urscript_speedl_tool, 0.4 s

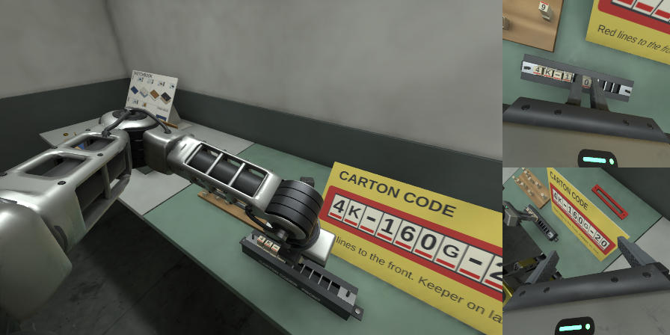R 451 164 129, -23 79 57, 93 0 37, 110. L 104 389 269, 23 91 34, 83 0 -56, 15. Base. Head 29 34. Camera 477, 0 55 83, 100 0 0

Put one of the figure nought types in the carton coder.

speedl(in_tool([0.000, 0.000, 0.000, 0.00, 0.00, 0.00]), a=5) # right
rq_move(0) # right
speedl(in_tool([-0.020, 0.005, 0.035, -0.02, 0.00, 0.06]), a=5) # left
rq_move(231) # left
set_base([0.000, 0.000, 0.000])
set_head([0.00, 0.00])
